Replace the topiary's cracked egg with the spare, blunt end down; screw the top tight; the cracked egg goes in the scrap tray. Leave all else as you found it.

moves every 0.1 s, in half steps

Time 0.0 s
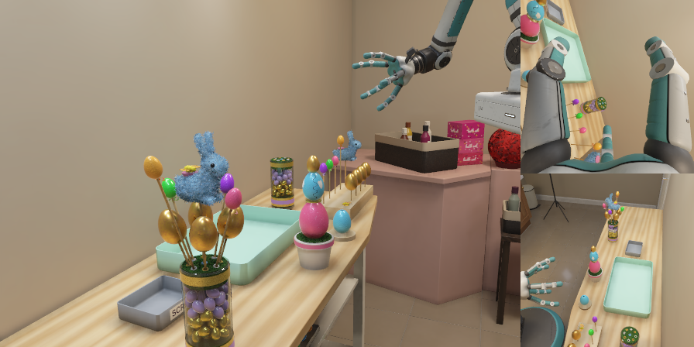C512 R588511624407529479478498598158t500410647i585472647m553573647r447573647l415472647e661413575

R501498498
B501503500
B504509500
B508518500
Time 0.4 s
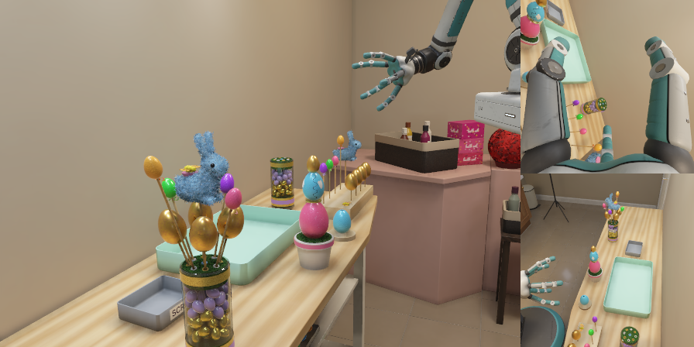C512 R587511623407529479478499598158t500410647i585472647m553573647r447573647l415472647e660413573

B511528500
B515536500
B518543500
B520550500
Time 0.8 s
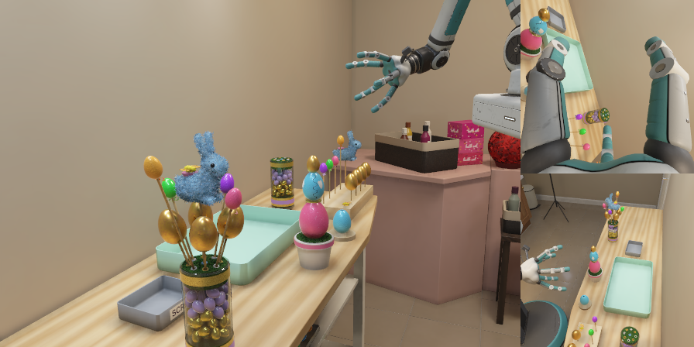C512 R578511605407529479478498598158t500410647i585472647m553573647r447573647l415472647e652413559

B522555500
B524558500
B525560500
B526562500
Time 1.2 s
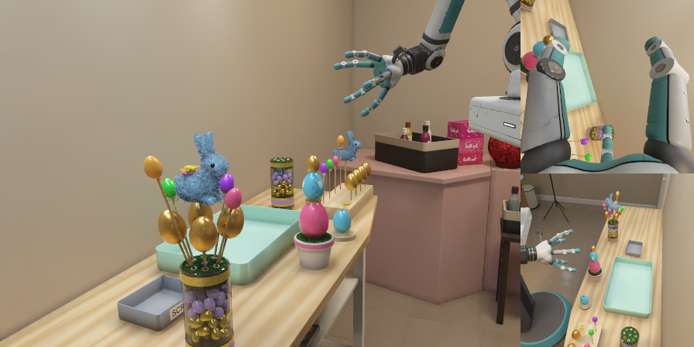C512 R564511580407529479478498598158t500410647i585472647m553573647r447573647l415472647e638413535

B526562500
B525560500
B523556500
R502500501 B521552500
